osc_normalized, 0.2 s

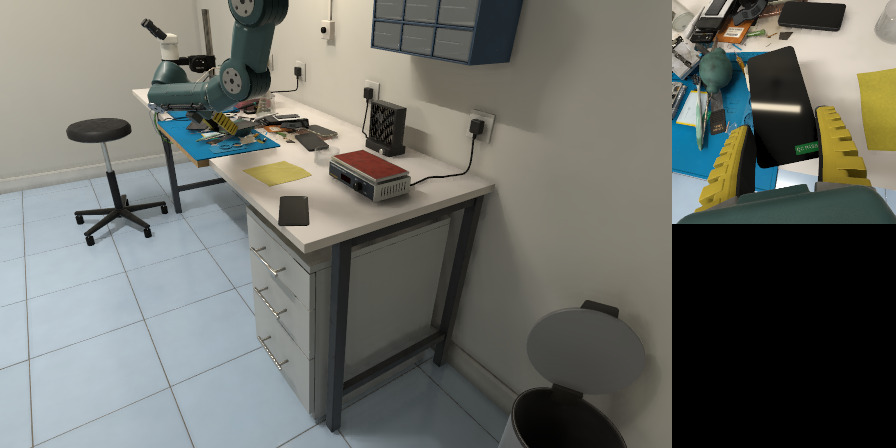R 65 320 848, 66 22 -71, 33 -95 1, 68. Base. Camera -377 -902 1218, 51 71 -49, 82 -57 3

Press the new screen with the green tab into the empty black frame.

[0.147, 0.117, 0.025, -0.001, -0.003, 0.216, -0.18, 0.000, 0.000, 0.000]
